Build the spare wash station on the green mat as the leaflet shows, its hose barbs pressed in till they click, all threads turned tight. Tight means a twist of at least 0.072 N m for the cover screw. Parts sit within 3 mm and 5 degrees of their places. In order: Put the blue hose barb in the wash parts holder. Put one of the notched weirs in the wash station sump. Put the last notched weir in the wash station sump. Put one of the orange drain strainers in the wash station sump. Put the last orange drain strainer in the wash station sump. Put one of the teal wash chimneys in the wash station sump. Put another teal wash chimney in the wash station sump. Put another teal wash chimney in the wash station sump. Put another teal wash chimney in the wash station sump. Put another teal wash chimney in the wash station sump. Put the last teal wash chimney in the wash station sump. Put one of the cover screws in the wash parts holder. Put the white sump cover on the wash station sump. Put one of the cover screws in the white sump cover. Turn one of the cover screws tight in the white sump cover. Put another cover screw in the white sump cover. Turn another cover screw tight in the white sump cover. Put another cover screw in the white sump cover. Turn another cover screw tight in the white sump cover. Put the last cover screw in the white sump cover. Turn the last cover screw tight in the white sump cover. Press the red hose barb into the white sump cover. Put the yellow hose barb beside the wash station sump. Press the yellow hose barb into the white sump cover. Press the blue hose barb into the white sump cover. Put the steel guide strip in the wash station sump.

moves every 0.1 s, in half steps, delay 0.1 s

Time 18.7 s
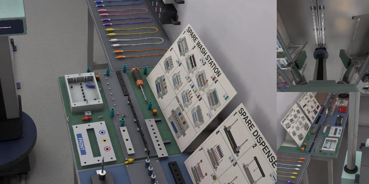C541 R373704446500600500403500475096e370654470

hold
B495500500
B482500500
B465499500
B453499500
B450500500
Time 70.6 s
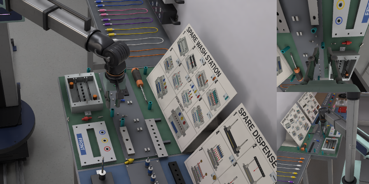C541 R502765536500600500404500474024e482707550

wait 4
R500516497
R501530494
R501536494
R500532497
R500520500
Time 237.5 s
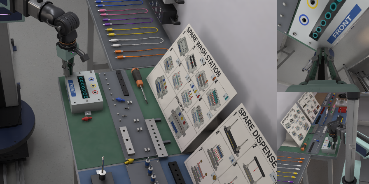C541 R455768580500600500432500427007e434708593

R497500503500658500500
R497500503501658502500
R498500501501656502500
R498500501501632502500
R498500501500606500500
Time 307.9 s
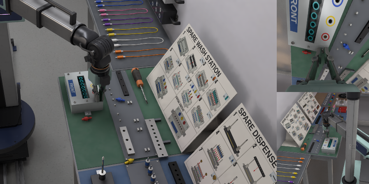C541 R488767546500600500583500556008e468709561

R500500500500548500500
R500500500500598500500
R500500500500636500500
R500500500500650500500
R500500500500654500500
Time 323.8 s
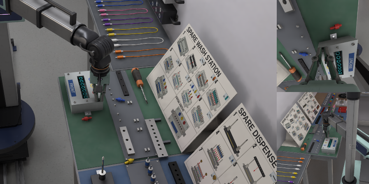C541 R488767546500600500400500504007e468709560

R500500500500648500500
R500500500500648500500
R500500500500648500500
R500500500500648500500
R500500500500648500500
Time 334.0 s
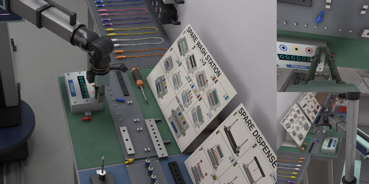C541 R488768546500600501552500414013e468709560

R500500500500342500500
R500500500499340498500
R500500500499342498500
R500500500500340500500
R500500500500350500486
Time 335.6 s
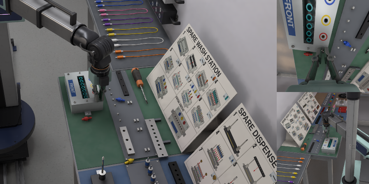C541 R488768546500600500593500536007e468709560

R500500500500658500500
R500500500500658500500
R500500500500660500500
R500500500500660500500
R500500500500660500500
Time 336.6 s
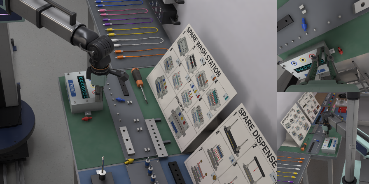C541 R488768546500600500475500403007e468709560

R500500500500660500500
R500500500500660500500
R500500500500658500500
R500498500500658500500
R500498500500658500500
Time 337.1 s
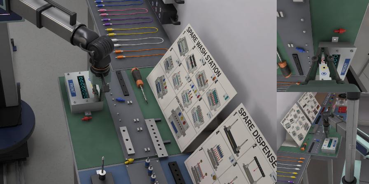C541 R488768546500600500402500479007e468709561

R500498500500656500500
R500498500500634500500
R500500500500606500500
R500500500500586500500
R500500500500576500500
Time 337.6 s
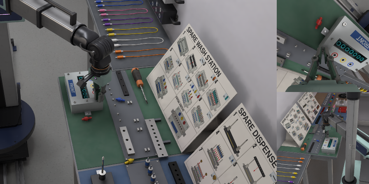C541 R488768546500600500425500566007e468709561

R500500500500574500500
R500500500500572500500
R500500500500572500500
R500500500500568500500
R500500500500550500500
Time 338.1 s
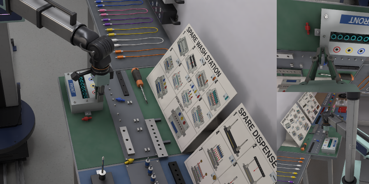C541 R488768546500600500467500594008e468709560

R500500500500530500500
hold
hold
hold
hold
R500500500500522500500
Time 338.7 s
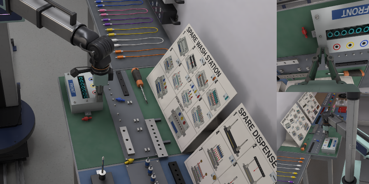C541 R488768546500600500484500599007e468709560

R500500500500544500500
R500500500500562500500
R500500500500570500500
R500500500500572500500
R500500500500568500500
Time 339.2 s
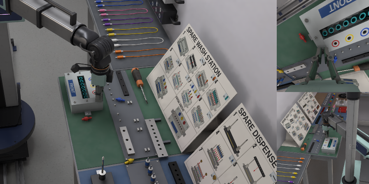C541 R488768546500600500517500599007e468709560

R500500500500550500500
hold
hold
hold
hold
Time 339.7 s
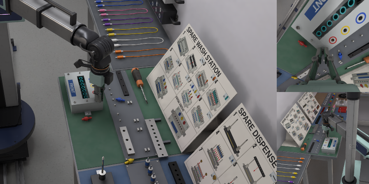C541 R488768546500600500542500591007e468709560

hold
R500500500500500500510
R500500500500500500508
hold
hold
R500494500
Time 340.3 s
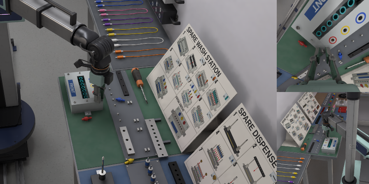C541 R488768546500600500542500591015e468709560

R500482500
R499468498500498500500
R498456494501494502500
R496462488503482503503
R493482475502466506500
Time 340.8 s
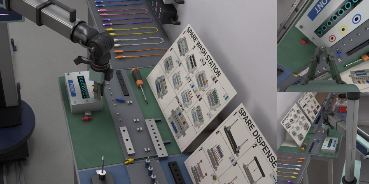C541 R488763545500600500541500591015e468705560

R489508460503444507500
R483530444506422511500
R480538437510412512500
R480540437512410511500
R486536447510426510500
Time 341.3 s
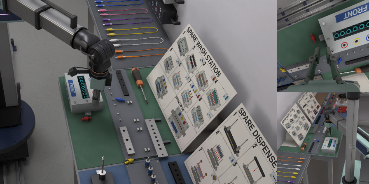C541 R486765536493600503497497600018e470706552

R488536463508446507500
R494528479505468503500
R497518490
hold
hold
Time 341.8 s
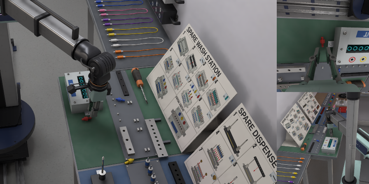C541 R484771530488599504467492594018e471712544

R500500500
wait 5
R497518500498502501500
R494536502
R494544502
R494536502
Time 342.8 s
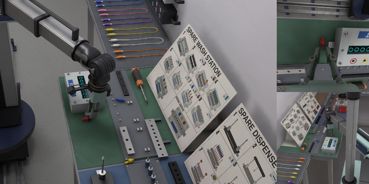C541 R483773530488599504468492594018e471714544

R496522501
hold
R500504500
R500500500500500500482
hold
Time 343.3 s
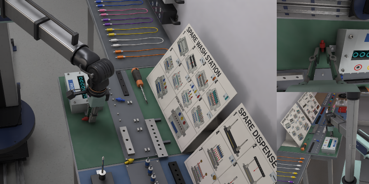C541 R483778530487599504468492594018e471719544

R500500500
hold
hold
hold
R502490499
R502478499
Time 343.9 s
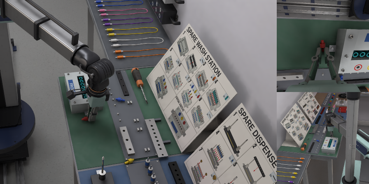C541 R483778530487599504468492594008e471719544

R503454500
R503436500502500499500
R502426506504500489500
R503430513505502478500
R500446523510504458500
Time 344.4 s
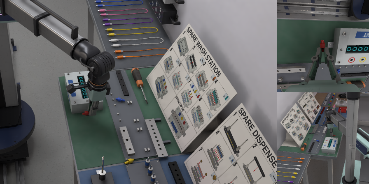C541 R483769530489599504468492594008e470711544

R499462534512504442500
R497470544518506424500
R498472552521506408500
R498470558525508400500
R496468559527508396500
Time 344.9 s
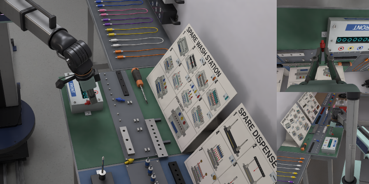C541 R483761537528595514468496595008e449706547

R495466558526508395500
R494466556527508396500
R493468552526508402500
R492476545524508412500
R493498536520506425500
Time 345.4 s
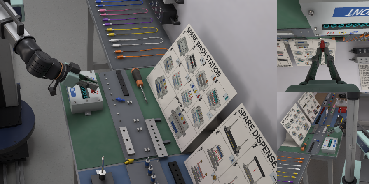C541 R482755549583550526470499596008e420722554

R493524529517504441500
R495544519510502461500
R496550508507502479500
R500536503
hold
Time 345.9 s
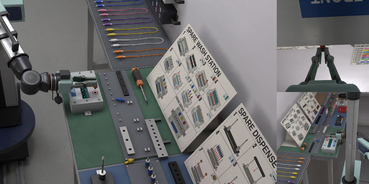C541 R481758555596512526473500596008e413743559

R498508501
hold
hold
R500500500
hold
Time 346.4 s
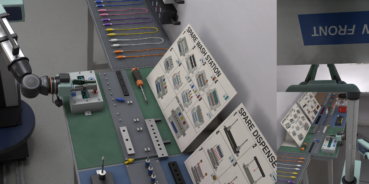C541 R481761555596511526474500596008e412746559

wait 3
R500500500500500497500
R500502500501500494500
R500504500
R500508500
R500510500
R500512500
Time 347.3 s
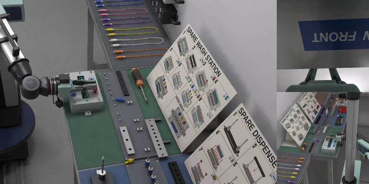C541 R481762555596508526474500596008e413747559

R500512500
R500512500
R500510500
R500508500
hold
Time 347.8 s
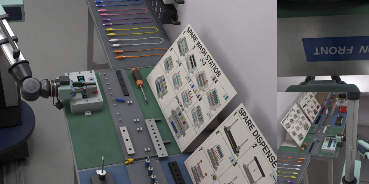C541 R481764555596508526474500596008e413749558

hold
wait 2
R500504500
R500508500
R500512500
R500516500500500500500
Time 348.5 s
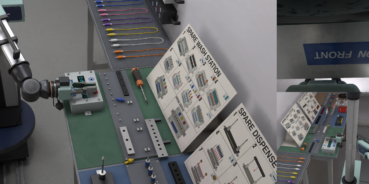C541 R481764555596508526474500596008e413750558

R500518500
R500520500
hold
hold
R502510499
R502504499
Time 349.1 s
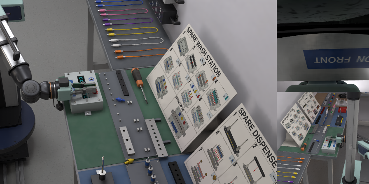C541 R481765555596505526474500597008e413752558

R502498499
R502494499
R500494500
hold
hold
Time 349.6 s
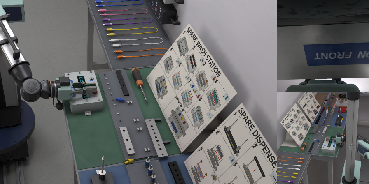C541 R481765555596509526474500596008e413750558

R500500500500500500500
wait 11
R500500500500500500512
hold
hold
hold
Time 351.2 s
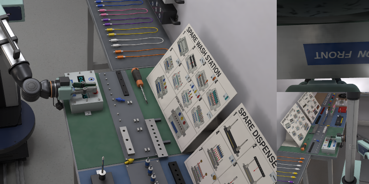C541 R481765555596509526474500596017e413750558

R500498500
R500488500
R500474500500500497500
R500454500
R502442496498500501500
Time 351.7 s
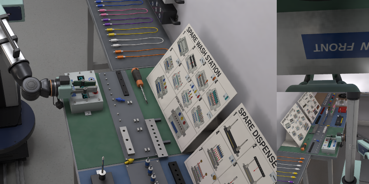C541 R481762555596508526474500596020e413748558

R506448482496500508500
R515464465491500517496
R528490439485498530500
R539510418480498542500
R548522397473496552500
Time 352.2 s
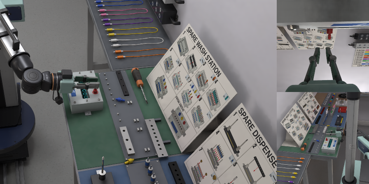C541 R484755549594520526473503596016e415737555

R554528385471496559500
R556528378468494562500
R556530375469494563500
R555528374470492565500
R555528374470490565500
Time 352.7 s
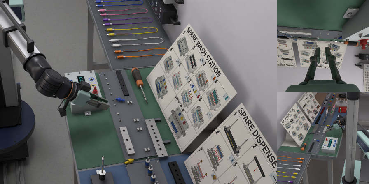C541 R495761526577560522466510594016e433724535

R555528374471490567500
R555530374473488565500
R555528374473488565500
R552528373474486567500
R552526376476486566500
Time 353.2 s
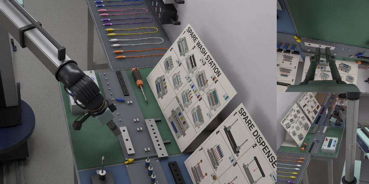C541 R506767501540591512454509588016e463713515

R551524382479486563500
R542520402483490552500
R532516428487492541500
R517508458
R509504480
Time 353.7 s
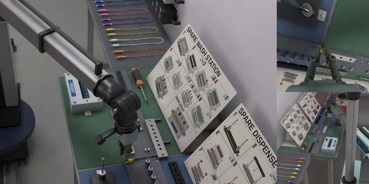C541 R515771480503600501445501583016e494712498

R502502493498498504500
hold
hold
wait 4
R502506499500498500500
R500516497501496502500
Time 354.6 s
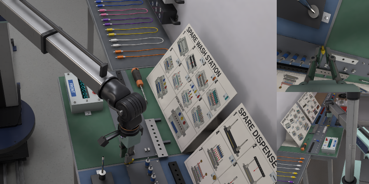C541 R516771479500600500444500583016e498712496

R500528497
R499538498
R500536500
R500528500
hold
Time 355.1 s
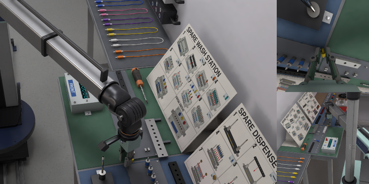C541 R516776478499600500442499582016e498717496

hold
hold
R500502500500500500484
hold
hold
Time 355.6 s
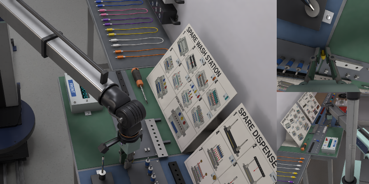C541 R516778478500600500442500582015e498719496

hold
hold
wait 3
R500490500
R498476501
R500454503500498500500
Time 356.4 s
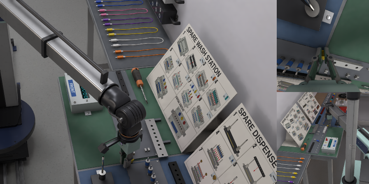C541 R516778478500600500442499582008e498719496

R495440507499496498500
R486444521500490500500
R470458539500482500500
R451476567500470500500
R434486591500460500500
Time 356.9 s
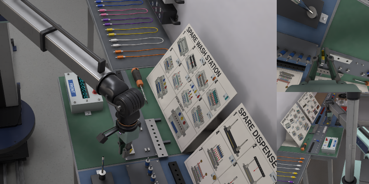C541 R513768482500600500437500578008e496710499

R420490611500452500500
R413492618500448500500
R413494618500448500500
R418500612500450500500
R428516596501456502500
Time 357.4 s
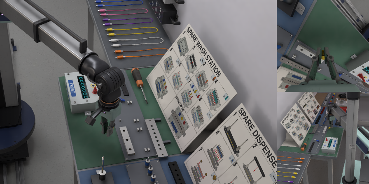C541 R497766504500600500415500553008e480708519

R443534576501464502500
R463550550
R480556529500488500500
R492542512
R498524504
